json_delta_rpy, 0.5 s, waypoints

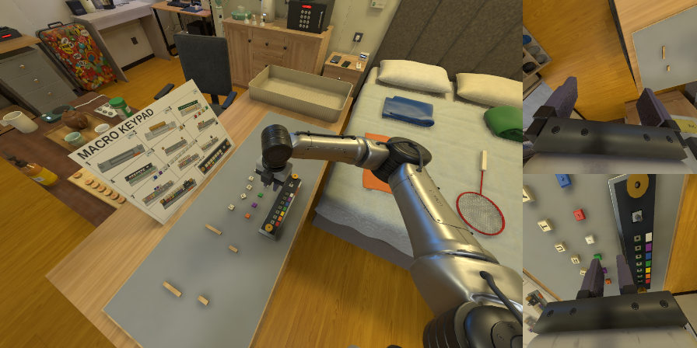R 474 -221 92, -1 0 -100, -88 -47 1, 23. L 352 407 337, 0 0 -100, 0 -100 0, 94. Base. Head -30 54. Camera 223 -36 571, 51 -29 -81, -50 -87 0

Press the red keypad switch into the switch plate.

{"right": {"position": {"x": 63.0, "y": -45.4, "z": -10.8}, "rotation": {"roll": -0.1, "pitch": -0.1, "yaw": 3.6}}, "left": {"position": {"x": -0.2, "y": -0.1, "z": 0.0}}, "base": {"forward": -0.1, "left": 0.1, "turn_left": 0.0}, "head": {"pan": 0.1, "tilt": 0.0}}
